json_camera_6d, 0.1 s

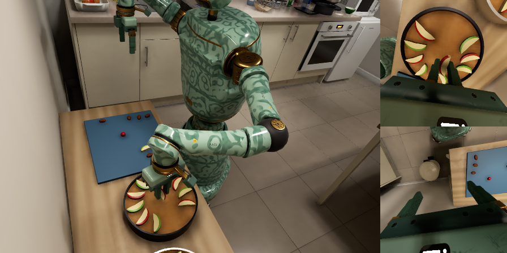R -265 -345 1008, -14 75 65, 50 62 -60, 110. L -83 194 708, -14 75 65, -76 34 -55, 20. Base. Camera 704, 14 -75 -65
{"right": {"position": [-0.265, -0.345, 1.008], "rotation": [0.853, -0.244, 0.461, 0.503, 0.618, -0.604], "gripper": 0.110}, "left": {"position": [-0.083, 0.194, 0.708], "rotation": [0.630, 0.570, -0.527, -0.765, 0.337, -0.549], "gripper": 0.020}, "base": [0.000, 0.000, 0.000]}

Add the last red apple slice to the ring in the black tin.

{"right": {"position": [-0.265, -0.345, 1.008], "rotation": [0.853, -0.244, 0.461, 0.503, 0.618, -0.604], "gripper": 0.110}, "left": {"position": [-0.062, 0.225, 0.683], "rotation": [0.630, 0.570, -0.527, -0.765, 0.338, -0.549], "gripper": 0.018}, "base": [0.000, 0.000, 0.000]}
